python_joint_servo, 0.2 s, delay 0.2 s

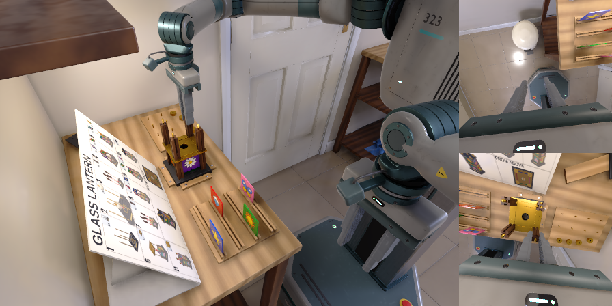R joints 73 67 -76 112 83 -92 40, 525 -412 163, -1 -1 -100, 8 -100 1, 17. L joints 88 38 -94 138 85 -88 103, 406 140 178, 0 0 -100, 6 -100 0, 46. Torso joints 755. Base. Camera 719 265 630, -33 -67 -66, -90 45 -1
right.servo_j([1.273, 1.169, -1.321, 1.963, 1.446, -1.603, 0.697])
right.gripper.move(0.017)
left.servo_j([1.534, 0.662, -1.642, 2.400, 1.481, -1.533, 1.806])
left.gripper.move(0.046)
torso.move(0.755)
base.move(0.000, 0.000, 0.000)

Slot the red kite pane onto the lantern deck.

right.servo_j([1.274, 1.163, -1.324, 1.962, 1.443, -1.611, 0.702])
right.gripper.move(0.036)
